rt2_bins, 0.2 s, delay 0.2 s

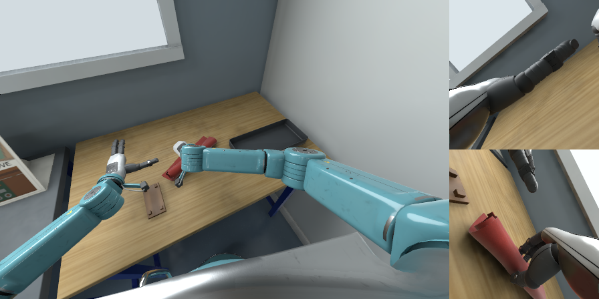R 524 49 885, 30 -19 -94, 82 55 15, 28, tips 13 18 125, 26 60 126, 5 62 126. L 511 266 901, 48 2 -88, -85 -25 -47, 96, tips 123 -15 39, 26 -143 97, 4 -154 102. Base. Head -12 52. Camera 125 -15 1410, 61 -12 -78, -20 -98 0

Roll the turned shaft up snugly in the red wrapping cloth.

0 118 125 127 128 128 104 218 128 129 128 128 128 128 128 128 128 128 128 128 128 128 128 0 128 128 128 128 128 128 128 128 128 128 128 128 128 128
